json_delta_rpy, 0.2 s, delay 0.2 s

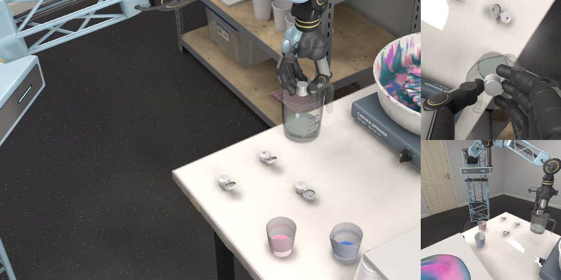R 683 619 175, -1 -1 -100, -94 34 1, 25, tips 0 -22 175, 30 17 177, 0 27 179, -30 17 177. Camera 880 -834 1232, -23 73 -65, 96 26 -6

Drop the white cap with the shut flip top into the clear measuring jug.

{"arm": {"position": {"x": 0.2, "y": 0.5, "z": -0.6}, "grip": 0.07}}
